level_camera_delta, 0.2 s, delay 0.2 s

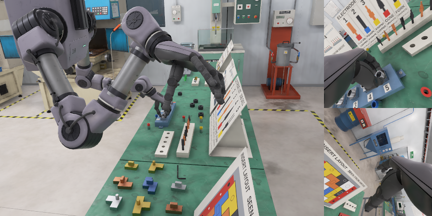R 52 197 513, 1 82 -58, 95 -19 -25, 96, tips 15 -12 123, 26 105 124, 5 106 125, -16 106 122, -40 102 103. L -28 608 1387, 3 100 -1, -99 3 17, 15, tips 15 -31 124, 22 -62 125, 5 -60 125, -12 -43 56, -28 -40 51. Base. Camera 666, -2 38 93, 100 6 0

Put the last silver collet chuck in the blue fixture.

R500500500 L500500500500499500506t500504500i500496500m500496500r500500500l500500500 B500500500
